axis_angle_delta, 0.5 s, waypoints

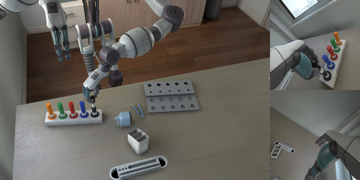R 731 -338 1368, 0 0 -100, 99 -17 0, 119, tips 21 -14 152, 30 130 154, 6 130 155. L 616 -237 930, 2 -7 -100, -48 87 -7, 16, tips 22 -38 153, 34 -74 154, 9 -75 155. Camera 1579 -429 1932, -64 30 -70, 41 91 1

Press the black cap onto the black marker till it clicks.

right position: 0.0 -0.1 -0.1; rotation: 0.00 0.05 1.00 0.3
left position: 0.0 -0.3 -1.9; rotation: -0.03 -0.44 0.90 0.3; gripper: 0.1; thumb: 0.1 -1.6 -0.5; index: -0.1 0.8 -0.3; middle: 0.0 0.8 -0.4
